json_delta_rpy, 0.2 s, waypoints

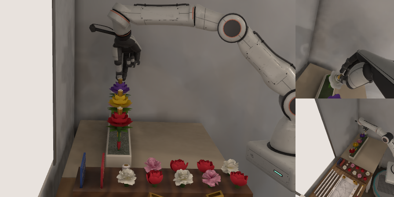R 597 -464 226, 0 0 -100, -44 -90 0, 6, tips 21 53 177, 34 82 178, 9 80 178, -14 57 94, -30 55 84. Base. Camera 1030 1157 553, -32 -92 -24, -95 31 5

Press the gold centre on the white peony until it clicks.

{"arm": {"position": {"x": 0.4, "y": -0.2, "z": -0.3}, "grip": 0.00, "thumb": {"thumb_x": 0.2, "thumb_y": 3.9, "thumb_z": -0.6}, "index": {"index_x": 0.0, "index_y": -6.0, "index_z": 0.0}, "middle": {"middle_x": 0.0, "middle_y": -5.0, "middle_z": 0.0}, "ring": {"ring_x": 0.0, "ring_y": 0.0, "ring_z": 0.5}, "little": {"little_x": 0.4, "little_y": -0.1, "little_z": 0.0}}, "base": {"forward": -0.1, "left": -0.1, "turn_left": 0.0}}
